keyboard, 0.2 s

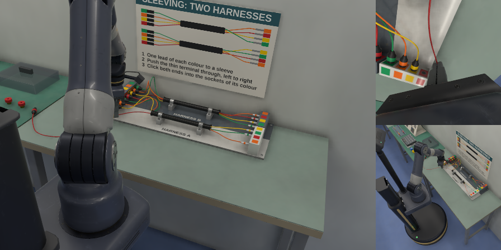R -216 649 1029, -3 100 -1, 34 1 -94, 0. Base. Camera 691, 3 55 83, 100 -6 0

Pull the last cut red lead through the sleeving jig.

> d15 r8 w11 k1 e6 j1 x1
